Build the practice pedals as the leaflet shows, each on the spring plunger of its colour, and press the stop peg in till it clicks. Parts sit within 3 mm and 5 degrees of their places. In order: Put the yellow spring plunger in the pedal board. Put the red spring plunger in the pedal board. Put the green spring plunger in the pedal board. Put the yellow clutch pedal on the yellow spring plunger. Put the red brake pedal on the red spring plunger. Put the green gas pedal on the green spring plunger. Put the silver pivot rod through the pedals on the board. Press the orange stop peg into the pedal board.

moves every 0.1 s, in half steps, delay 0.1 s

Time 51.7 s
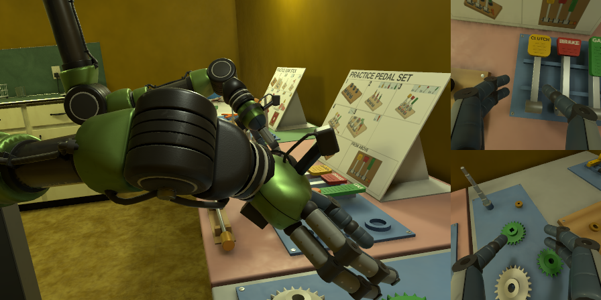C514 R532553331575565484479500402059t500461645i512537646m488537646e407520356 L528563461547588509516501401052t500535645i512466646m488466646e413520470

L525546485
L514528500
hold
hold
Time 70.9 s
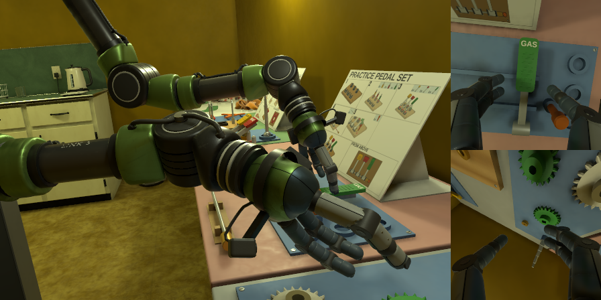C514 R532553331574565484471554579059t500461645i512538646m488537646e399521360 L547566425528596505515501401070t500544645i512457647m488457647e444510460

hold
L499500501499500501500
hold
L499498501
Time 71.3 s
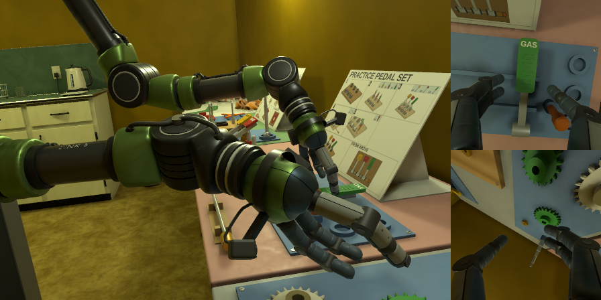C514 R532553331575564484471554579059t500461645i512538646m488537646e398521360 L547567425527596504515500401070t500544645i512457647m488457647e445510460

L499500501t500496500i500504500m500504500
L504518504t500488500i500512500m500512500
L510536504t500488500
L510534504500502500500t500488500i500512500m500512500
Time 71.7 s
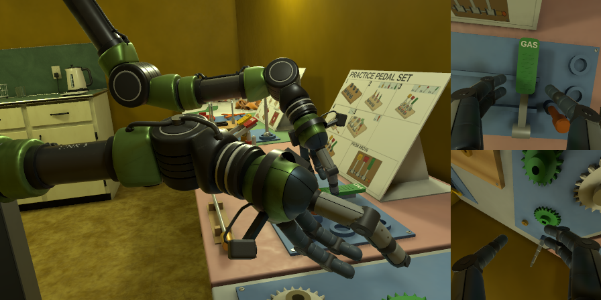C514 R532553331575564484471554579059t500461645i512538646m488537646e398521360 L547569426527596504514500401053t500535645i512465647m488465647e446509460

Lt500488500i500512500m500512500
Lt500488500i500512500m500513500
Lt500494499i500505499m500506499
Lt500485495i500511497m500511497
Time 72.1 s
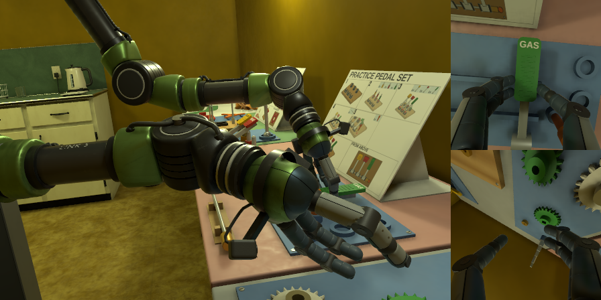C514 R532553331575564484471554579059t500461645i512538646m488537646e398521360 L548572426527596504514500401032t500525646i512476647m488476647e447509460

Lt500477490i500518493m500517493
Lm500518494
Lt500476490i500521493m500520493
Lt500476490m500521493
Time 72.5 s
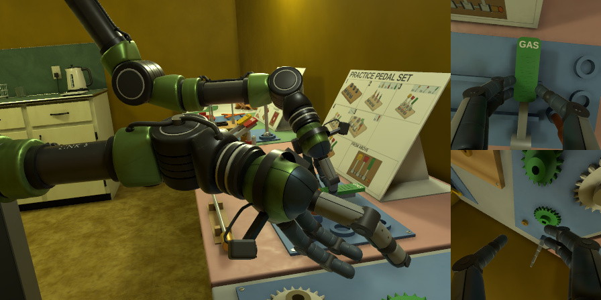C514 R532553331575564484471554579059t500461645i512538646m488537646e398521360 L548572426527596504514500401029t500523644i512476646m488476646e447509460

Li500522492m500522492
hold
hold
hold
L497496500
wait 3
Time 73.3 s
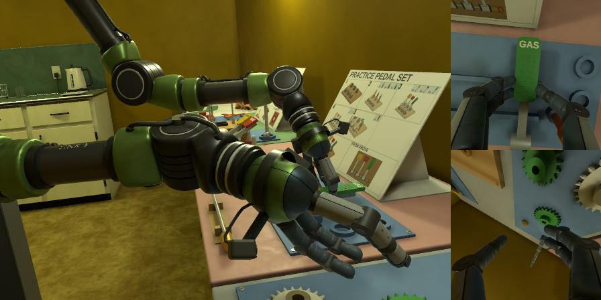C514 R532553331575564484471554579059t500461645i512538646m488537646e398521360 L548572426527596504514500401029t500523644i512476646m488476646e447509460

R484500520494490506500 L496474504500500497500
R467502540489482512500 L490450513
R452504559485472516500 L476428540501500490500
R445506569482468519500 L459420569504500484500
R442506575482466519500 L442432596504498479500
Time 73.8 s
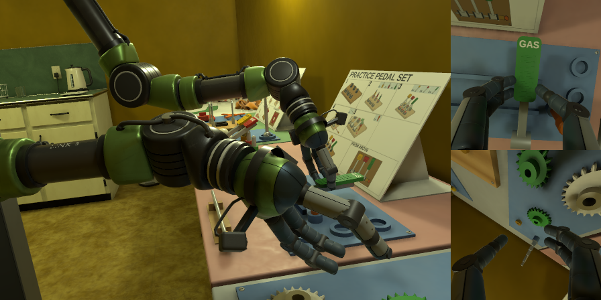C514 R527553338572568487459557571059t500461645i512538646m488538646e391520360 L546564429531595504514500401029t500523644i512476646m488476646e440512463

R442506575481466520500 L436446610505498474500
R442506575481466520500 L431462619504498473500
R444508574481466520500 L431466619505500472500
R444508574482466519500 L429468621506500473500
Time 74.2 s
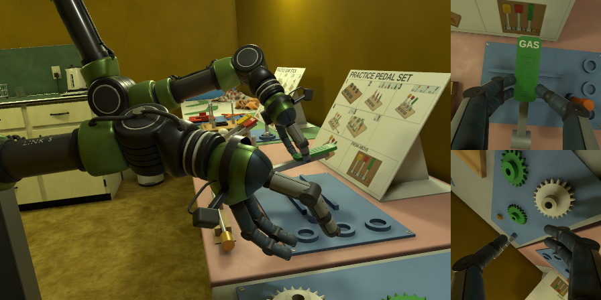C514 R517555351565575493439558554059t500461645i512538646m488538646e382519358 L536554448545589507514500401029t500523644i512476646m488476646e421519469

R444508574484466520500 L431468619506498473500
R442508575482466522500 L431470619506498473500
R442508575482466522500 L431470619506498473500
R442506575481466520500 L431472622506498473500
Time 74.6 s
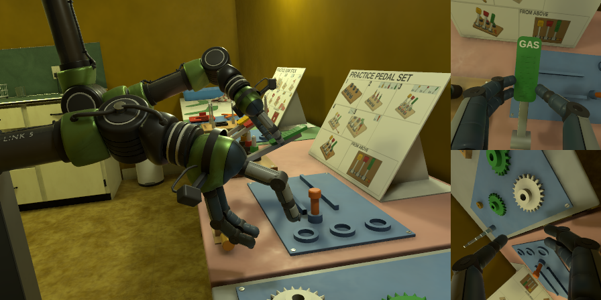C514 R507556364557582496423554534059t500461645i512538646m488538646e376518355 L524549469559580509515501401029t500523644i512476646m488476646e403521470

R444508574481466520500 L434474622505498474500
R444506574481466520500 L439482625504498482500
R444508574482466522500 L446490626504500487500
R445512575482466522500 L458498620
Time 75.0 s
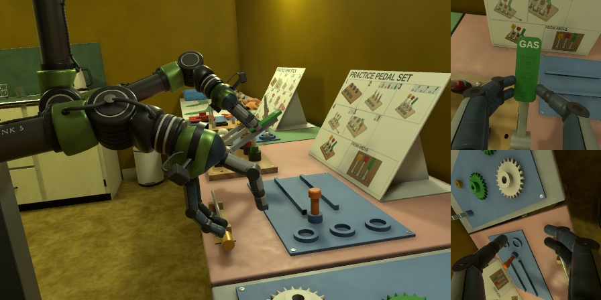C514 R497558376547588496413547512059t500461645i512538646m488538646e374517350 L514545490569571511515501401029t500523644i512476646m488476646e395520466

R451520572484466520500 L467504607
R467538557486472517500 L479506585500498500500
R485554541490480513500 L486506561
R502556521 L491502536
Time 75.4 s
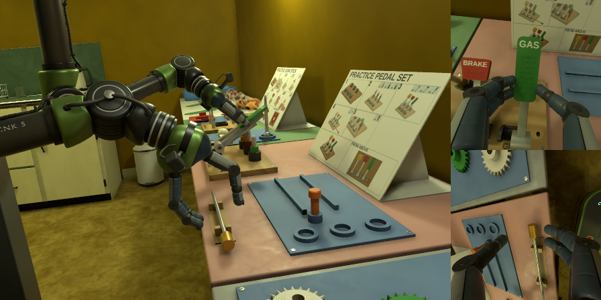C514 R489562388538592495408537491059t500461645i512538646m488538646e377517347 L508546507571570512515501401029t500523644i512476646m488476646e399520467

R507546507
R507526498500498500500 L497498503
hold
hold
